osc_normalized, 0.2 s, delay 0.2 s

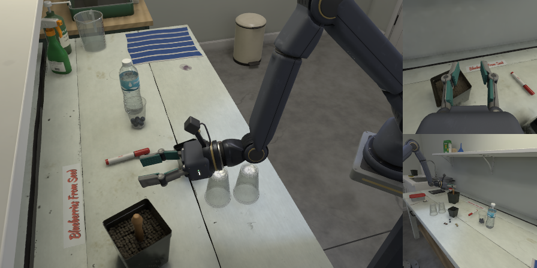R 566 323 224, 82 54 -22, 55 -84 0, 46. Camera 231 700 771, 35 -65 -67, -88 -48 0

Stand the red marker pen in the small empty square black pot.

[0.189, -0.182, -0.077, -0.063, 0.144, -0.128, 0.05]
